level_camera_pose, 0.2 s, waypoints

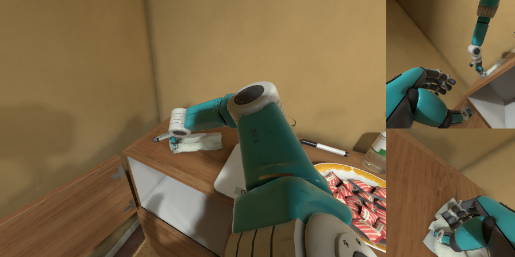R -66 362 450, -1 100 5, -31 -5 95, 16, tips 10 18 82, 14 44 83, 3 44 82, -9 44 80, -18 45 72. L -200 318 36, 34 56 76, -3 81 -59, 34, tips 10 -9 82, 14 -53 83, 2 -53 83, -8 -54 80, -18 -55 72. Head -60 33. Camera 1178, 0 55 84, 100 0 0
R483591363499600505469495595016t500500500i500500500m500500500r500500500l500500500 L450580259534556576497581441034t500500500i500500500m500500500r500500500l500500500 E500500

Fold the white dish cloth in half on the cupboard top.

R484592362499600504472496596016t500499500m500501500r500502500l500501500 L450580259534556576498581442034
